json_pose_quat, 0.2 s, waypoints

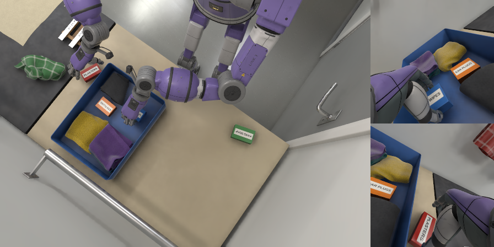R 397 -390 62, 0 0 -100, 82 -57 0, 96, tips 15 -10 123, 21 104 125, 4 104 126, -12 105 122. L 482 -152 62, 0 0 -100, -98 22 0, 46, tips 16 -15 124, 21 -76 125, 3 -76 126, -13 -75 121. Base. Camera 615 128 1302, -14 -6 -99, -40 92 0
{"right": {"position": [0.397, -0.390, 0.062], "rotation": [0.002, -0.886, -0.463, -0.002], "gripper": 0.096, "thumb": [0.015, -0.010, 0.123], "index": [0.021, 0.104, 0.125], "middle": [0.004, 0.104, 0.126], "ring": [-0.012, 0.105, 0.122]}, "left": {"position": [0.482, -0.152, 0.062], "rotation": [0.002, 0.625, -0.781, 0.001], "gripper": 0.046, "thumb": [0.016, -0.015, 0.124], "index": [0.021, -0.076, 0.125], "middle": [0.003, -0.076, 0.126], "ring": [-0.013, -0.075, 0.121]}, "base": [0.000, 0.000, 0.000]}

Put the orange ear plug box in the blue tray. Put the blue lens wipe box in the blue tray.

{"right": {"position": [0.398, -0.390, 0.049], "rotation": [0.000, -0.886, -0.464, -0.003], "index": [0.021, 0.104, 0.124], "middle": [0.004, 0.104, 0.125], "ring": [-0.012, 0.104, 0.122]}, "left": {"position": [0.482, -0.153, 0.050], "gripper": 0.031, "thumb": [0.015, -0.024, 0.123], "index": [0.021, -0.072, 0.124], "middle": [0.003, -0.074, 0.125], "ring": [-0.012, -0.072, 0.121]}}
